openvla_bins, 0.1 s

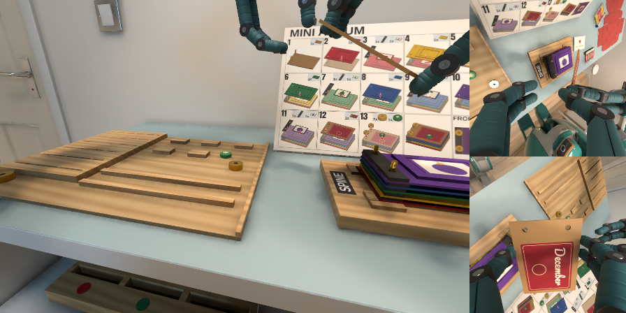R 149 -114 223, -40 66 63, -54 -73 42, 96, tips 0 -57 146, 12 56 147, -12 56 147. L 77 -175 298, 49 87 0, 66 -37 -66, 32, tips 0 25 145, 12 -24 147, -12 -24 147. Base. Head 30 21. Camera 1020, 0 -93 -36

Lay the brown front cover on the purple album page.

133 132 130 121 141 130 164 128 128 128 128 128 128 128 128 128 121 136 131 136 127 139 65 128 128 128 128 128 128 128 128 128 128 128 128 128 128
